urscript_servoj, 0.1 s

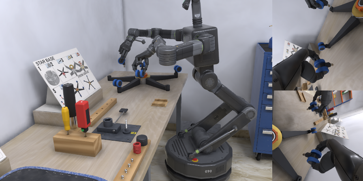R joints 95 54 -81 104 88 -52 -38, 555 -170 197, 47 -9 -88, 18 98 0, 41, tips 15 19 124, 24 74 125, 6 74 126, -10 43 56, -22 42 50. L joints 91 37 -83 131 43 -100 51, 447 127 168, 22 41 -88, -89 45 -2, 41, tips 15 -18 124, 24 -73 125, 7 -74 125, -10 -43 56, -22 -41 51. Torso joints 223. Base. Camera 559 1775 591, -5 -95 -32, -100 6 -4
servoj([1.6566, 0.9450, -1.4214, 1.8218, 1.5444, -0.9095, -0.6678]) # right
rq_move(147) # right
set_thumb([0.015, 0.019, 0.124]) # right
set_index([0.024, 0.074, 0.125]) # right
set_middle([0.006, 0.074, 0.126]) # right
set_ring([-0.010, 0.043, 0.056]) # right
set_little([-0.022, 0.042, 0.050]) # right
servoj([1.5838, 0.6534, -1.4426, 2.2897, 0.7523, -1.7445, 0.8892]) # left
rq_move(147) # left
set_thumb([0.015, -0.018, 0.124]) # left
set_index([0.024, -0.073, 0.125]) # left
set_middle([0.007, -0.074, 0.125]) # left
set_ring([-0.010, -0.043, 0.056]) # left
set_little([-0.022, -0.041, 0.051]) # left
set_torso([0.223])
set_base([0.000, 0.000, 0.0000])

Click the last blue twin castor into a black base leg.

servoj([1.6493, 0.9410, -1.4187, 1.7889, 1.5548, -0.9082, -0.6942]) # right
rq_move(186) # right
set_thumb([0.019, 0.057, 0.111]) # right
set_index([0.022, 0.054, 0.120]) # right
set_middle([0.006, 0.055, 0.119]) # right
set_ring([-0.010, 0.043, 0.055]) # right
set_little([-0.021, 0.041, 0.051]) # right
servoj([1.5822, 0.6315, -1.4423, 2.2961, 0.7547, -1.7911, 0.9319]) # left
rq_move(187) # left
set_thumb([0.019, -0.056, 0.111]) # left
set_index([0.022, -0.054, 0.119]) # left
set_middle([0.006, -0.055, 0.118]) # left
set_little([-0.021, -0.041, 0.051]) # left
set_base([0.000, 0.000, -0.0001])
